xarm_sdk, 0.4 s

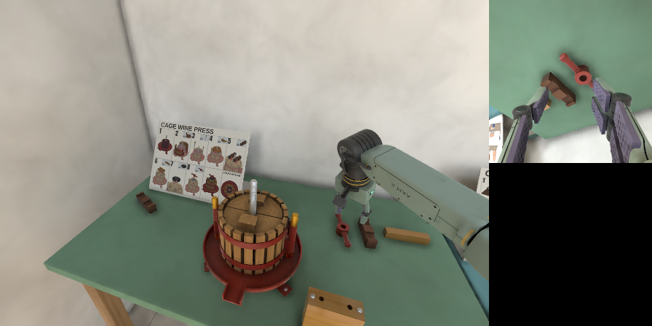R 820 -121 151, 27 -17 -95, 53 85 0, 58. Base. Camera 242 27 615, 82 26 -51, 30 -95 0
arm.set_servo_cartesian([820.0, -120.5, 151.4, -180.0, 18.5, 147.7])
arm.set_gripper_position(408)
base.move(0.0, 0.0, 0.0)

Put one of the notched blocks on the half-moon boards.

arm.set_servo_cartesian([839.6, -175.6, 118.8, -180.1, 26.6, 175.2])
